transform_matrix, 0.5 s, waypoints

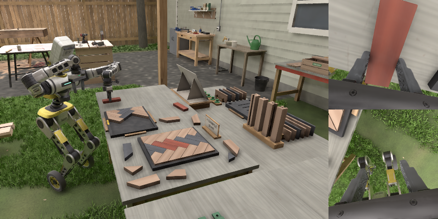R 381 -130 237, -1 0 -100, 0 -100 0, 59. L 370 172 63, -1 -1 -100, 79 -62 -1, 48. Base. Camera 1599 -1164 749, -43 81 -41, 88 47 -1
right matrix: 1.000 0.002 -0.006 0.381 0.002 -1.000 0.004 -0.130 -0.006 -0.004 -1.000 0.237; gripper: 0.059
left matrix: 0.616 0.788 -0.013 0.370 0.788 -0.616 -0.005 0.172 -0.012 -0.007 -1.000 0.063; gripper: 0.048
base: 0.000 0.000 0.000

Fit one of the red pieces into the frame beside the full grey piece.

right matrix: 1.000 0.002 -0.006 0.382 0.002 -1.000 0.004 -0.130 -0.006 -0.004 -1.000 0.237
left matrix: 0.118 0.990 -0.082 0.482 0.993 -0.120 -0.023 0.158 -0.033 -0.079 -0.996 0.080; gripper: 0.038
